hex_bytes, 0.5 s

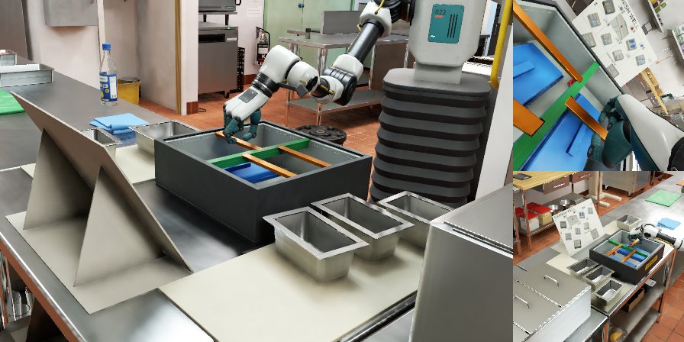R -28 386 1222, -16 97 16, -74 -1 -68, 13, tips 18 27 107, 18 65 108, 7 45 63, -10 43 57, -22 42 51. Base. Camera 1395, 2 35 94, 100 -4 0

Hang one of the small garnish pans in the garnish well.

792800653800800800D358018227FF8027EE7F48007FE8678017F28577FF7FB849800800800
